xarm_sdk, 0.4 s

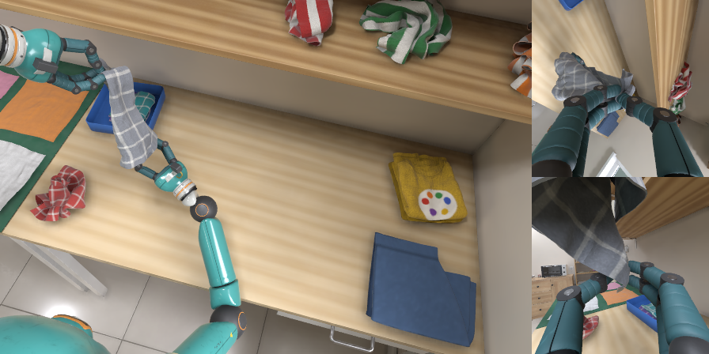R 614 18 1038, 40 85 35, 91 -42 -1, 15, tips 0 -16 145, 12 16 147, -12 16 147. L 572 19 1329, 59 -38 -71, 59 -39 70, 0, tips 0 4 142, 12 -7 145, -12 -6 144. Base. Camera 111 -402 1842, 53 9 -84, 25 -97 6
right.set_servo_cartesian([614.0, 18.5, 1037.6, -1.1, -69.4, -114.0])
right.set_gripper_position(98)
right.move_thumb(0.0, -15.7, 145.5)
right.move_index(11.5, 16.0, 146.7)
right.move_middle(-11.5, 15.8, 146.7)
left.set_servo_cartesian([571.8, 18.7, 1329.2, 135.2, -0.3, 57.0])
left.set_gripper_position(0)
left.move_thumb(0.0, 3.7, 142.1)
left.move_index(11.5, -6.5, 144.5)
left.move_middle(-11.5, -5.7, 144.0)
base.move(0.0, 0.0, 0.0)

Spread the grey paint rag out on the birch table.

right.set_servo_cartesian([612.9, 19.9, 1037.5, -1.2, -69.5, -114.0])
right.set_gripper_position(7)
right.move_thumb(0.0, -9.7, 145.3)
right.move_index(11.5, 8.4, 146.6)
right.move_middle(-11.5, 8.3, 146.6)
left.set_servo_cartesian([571.7, 18.8, 1329.4, 135.2, -0.3, 57.0])
left.move_thumb(0.0, -17.3, 128.4)
left.move_index(11.5, 10.5, 135.8)
left.move_middle(-11.5, 10.3, 135.2)
